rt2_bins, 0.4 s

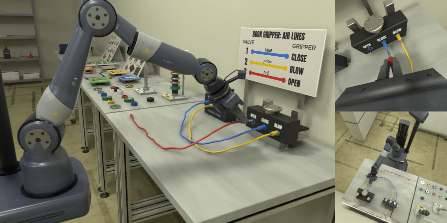R 673 -143 105, 65 -12 -75, -17 -99 0, 12. Base. Camera 69 -842 411, 40 86 -30, 91 -42 0

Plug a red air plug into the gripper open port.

0 155 152 128 130 128 159 255 128 128 128
